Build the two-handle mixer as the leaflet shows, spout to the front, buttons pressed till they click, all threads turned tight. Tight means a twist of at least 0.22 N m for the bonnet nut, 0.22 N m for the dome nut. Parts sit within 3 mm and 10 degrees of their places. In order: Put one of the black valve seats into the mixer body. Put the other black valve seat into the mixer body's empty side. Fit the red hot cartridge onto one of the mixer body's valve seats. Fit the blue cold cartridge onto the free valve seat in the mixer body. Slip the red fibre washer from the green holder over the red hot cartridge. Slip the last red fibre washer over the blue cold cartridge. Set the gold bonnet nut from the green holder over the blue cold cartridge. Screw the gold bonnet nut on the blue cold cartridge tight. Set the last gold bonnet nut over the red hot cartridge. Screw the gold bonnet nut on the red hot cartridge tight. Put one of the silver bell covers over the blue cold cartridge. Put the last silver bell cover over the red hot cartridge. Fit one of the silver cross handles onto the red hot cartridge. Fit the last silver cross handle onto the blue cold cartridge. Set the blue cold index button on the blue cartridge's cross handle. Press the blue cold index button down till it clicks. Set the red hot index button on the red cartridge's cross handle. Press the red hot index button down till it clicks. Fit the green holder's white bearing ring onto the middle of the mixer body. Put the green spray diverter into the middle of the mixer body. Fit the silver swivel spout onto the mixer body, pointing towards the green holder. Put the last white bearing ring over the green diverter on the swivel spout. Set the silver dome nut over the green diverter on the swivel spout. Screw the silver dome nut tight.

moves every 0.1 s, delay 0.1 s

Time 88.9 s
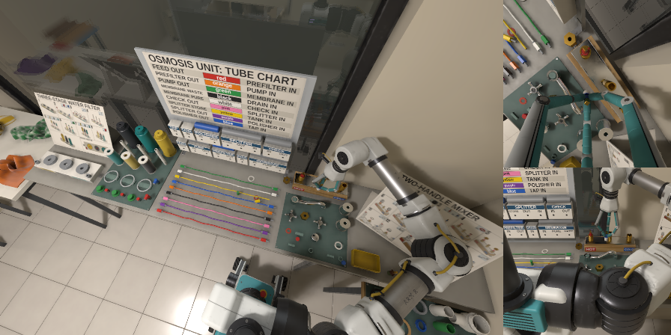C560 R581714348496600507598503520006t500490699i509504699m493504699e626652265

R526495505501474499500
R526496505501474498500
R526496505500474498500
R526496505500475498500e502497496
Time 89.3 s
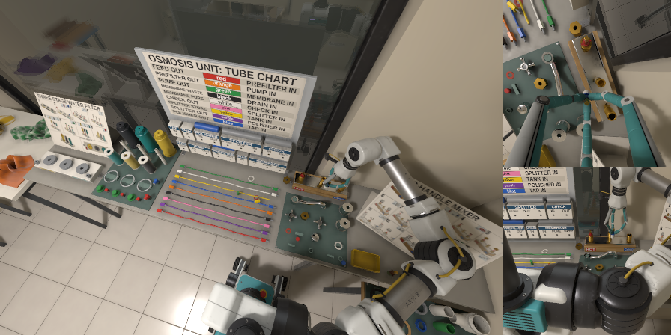C560 R590713350495600507588501547006t500490699i509504699m493504699e627652263

R526496504500475499500
R525496504501475499500
R524496504501475499500m512491495
R523496504501475499500
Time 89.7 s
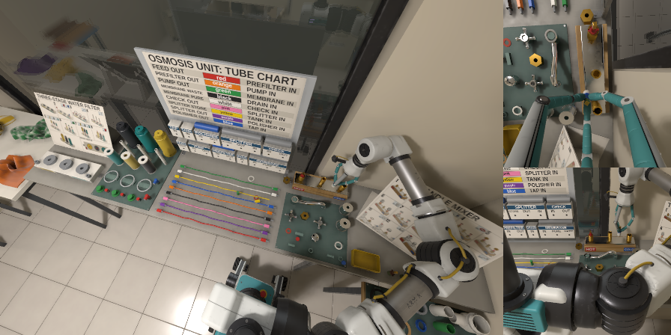C560 R600712351494600505569500572006t500490699i509504699m493504699e627651262

R522497505501475499500
R521498504501474499500
R519499504501474499500
R518499503501475498500
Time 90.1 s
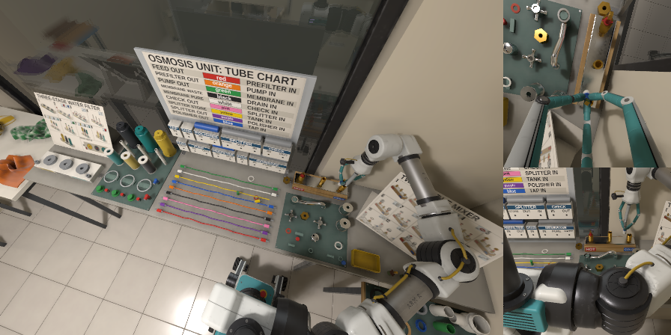C560 R606712353493600505549499587006t500490699i509504699m493504699e627651262

R514500503500478498500
R510501502500481499500
R506501501500485499500
R504502500500488499500
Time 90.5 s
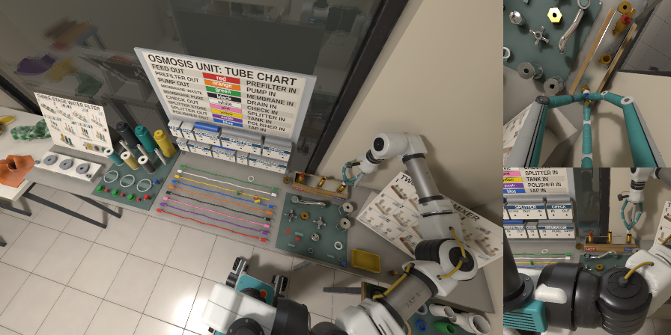C560 R611712353494600503528499596006t500490699i509504699m493504699e627652263

R501503499501492499500
R500505499500495500500
R499505499500497500500
hold
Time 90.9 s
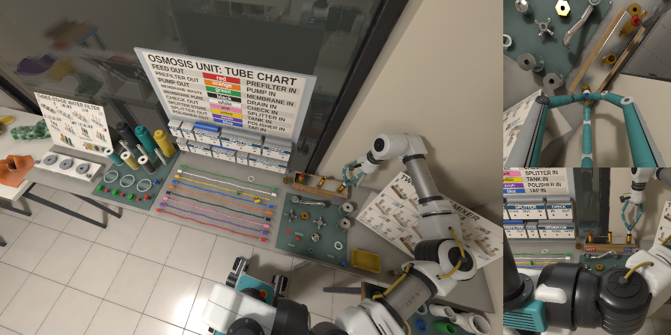C560 R611714353494600503520498598006t500490699i509504699m493504699e627652263

hold
hold
hold
R498499500500501499500
R498500500500502497500
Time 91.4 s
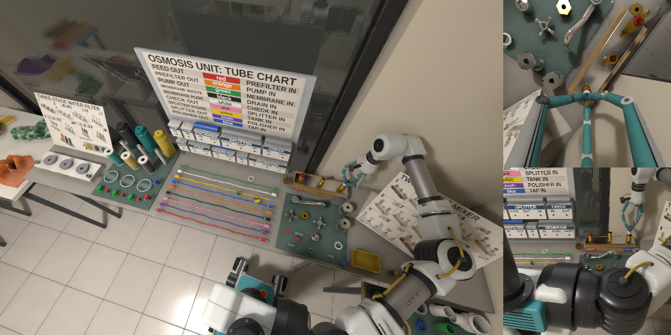C560 R611714353494600503520498598006t500490699i509504699m493504699e627653263

R498500500500503495500
R498501500500504494500
R498501500499504495500
R498502500
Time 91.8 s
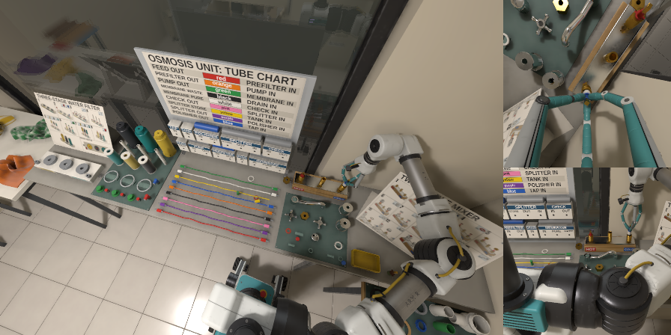C560 R612715354500600502524498597006t500490699i509504699m493504699e626652264

R498503499
R498503499500500499500
R498504499
R499505499
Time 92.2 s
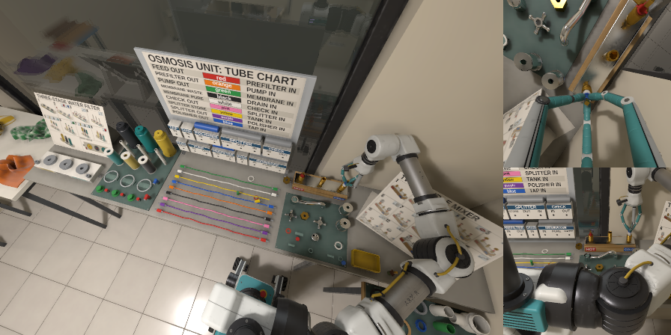C560 R612717354501600502524498597006t500490699i509504699m493504699e626652264

R499506499
R499506499
R498506499
R498506500
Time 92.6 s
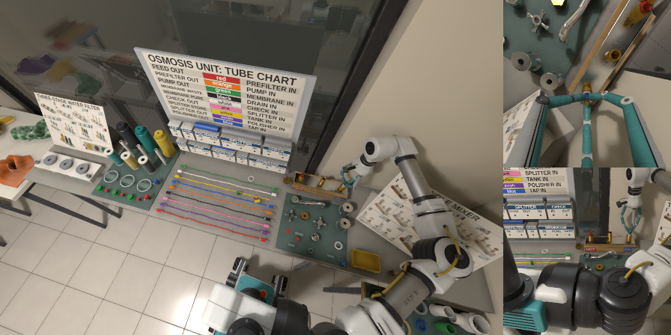C560 R612719354501600502524498597006t500490699i509504699m493504699e626653264

R499506500
R499505500
R499504499
R498503499
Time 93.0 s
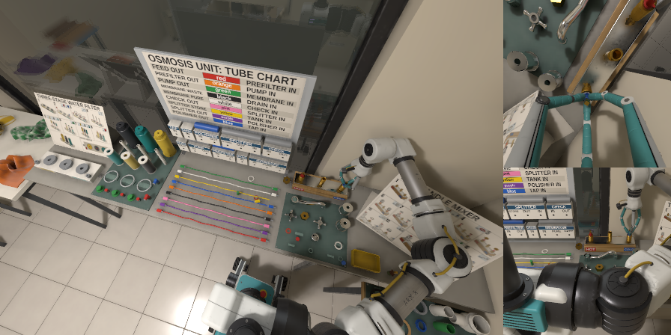C560 R612721354501600502524498597006t500490699i509504699m493504699e626654264

R498503499
R499503499
R499502499
hold
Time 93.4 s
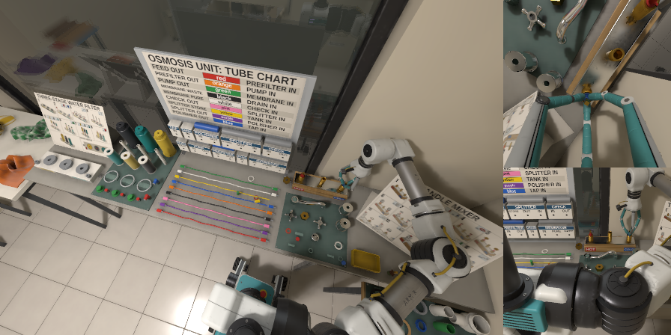C560 R612722354501600502524498597006t500490699i508504699m493504699e626655264

hold
Rt500505498i493496497m506496497
R499499499t500499500i500500501m500500501
R499498499i501500500m499500500
Rt500499500i501501500m498501500
Rt500498500i502501499
Rt500497500i502501500m497501500
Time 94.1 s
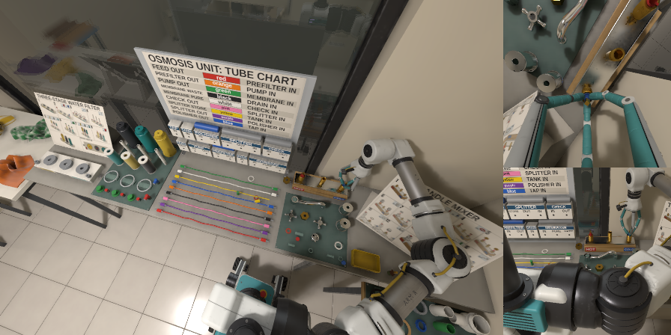C560 R612722353501600502524498597011t500487699i511506699m491505699e626655264

Rt500495500i504502500m493504500
Rt500497500m494503500
Rt500498501
Ri501501500
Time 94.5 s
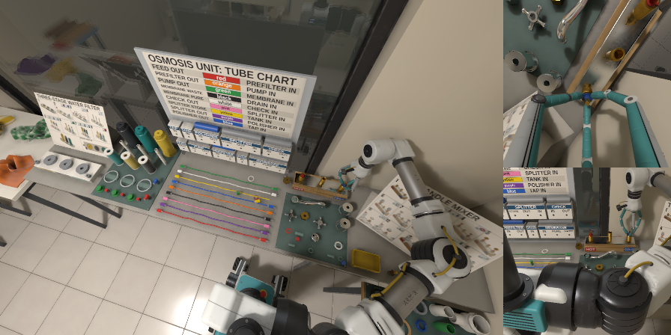C560 R612722353501600502524498597021t500483699i514508699m485508699e627655264

R498493500
R498483500
R498476500500501500500
R498475499500502500500
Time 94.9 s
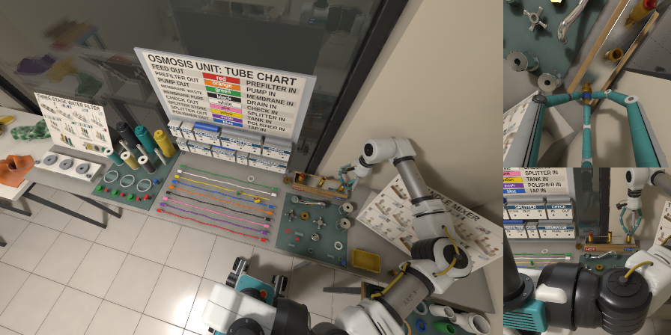C560 R612718354501600502525498597022t500483700i515508699m485508699e626653264

R497480498500505500500
R495486495500508500500
R491490493500513500500
R488492490500517500500
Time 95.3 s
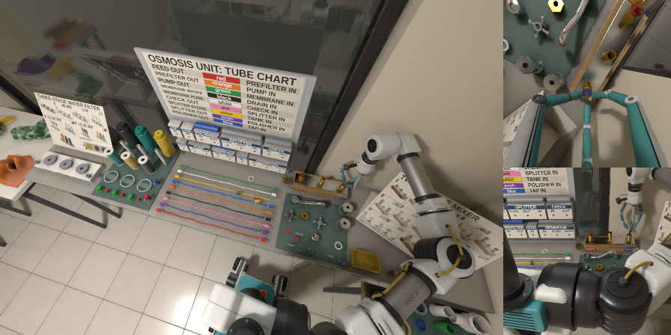C560 R610713352501600502534498594022t500483700i515508699m485508699e626651264

R486493488500521500500
R485495486500522500500
R485495486501522500500e505497491
R485496487501521500500
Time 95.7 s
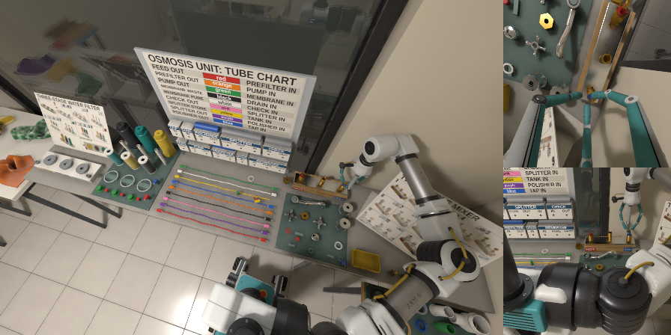C560 R606712349502600502553497584022t500483700i515508699m485508699e628651262

R487497490500518500500
R491499493500514500500
R495499496500509500500
R497499498500505500500
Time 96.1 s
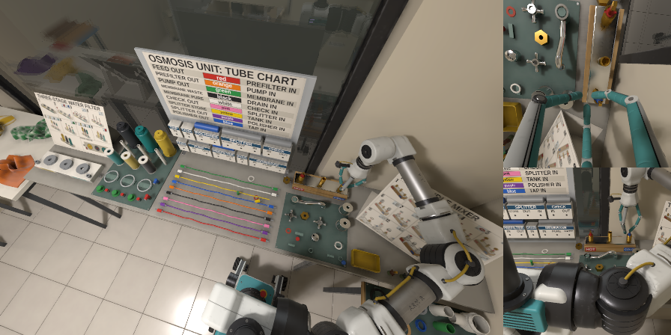C560 R603712346502600502568497573022t500483700i515508699m485508699e628650260

hold
hold
hold
hold
R499498499t500496501i504502501m497502501
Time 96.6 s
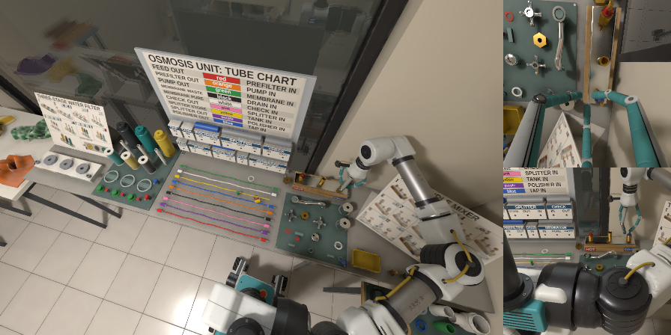C560 R603712346502600502569497573022t500483700i515508699m485508699e628650260

Rt500477505i520512505m480512505
Rt500451505i544526506m456526506
Rt500441500i558533500m442534500
Rt500446495i548528495m452528495
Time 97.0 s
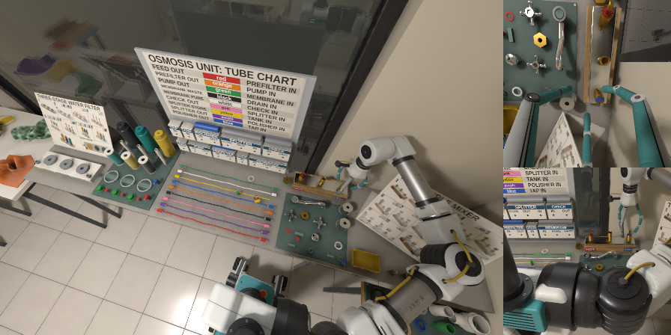C560 R603712346502600502569497573118t500435705i556533706m443533706e628650260

hold
Rt500486497
hold
hold
